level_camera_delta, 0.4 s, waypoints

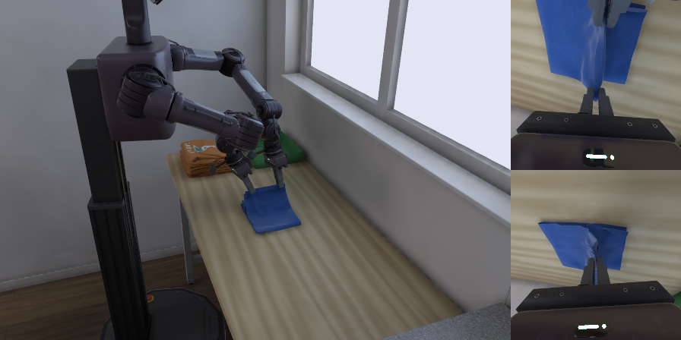R -24 799 1413, 42 91 -3, -35 20 92, 4. L 84 797 1453, 20 97 -13, -35 20 92, 9. Base. Camera 892, -1 45 89, 100 1 0

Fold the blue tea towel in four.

R491533522494500495497 L492533524492500497495 B500500500
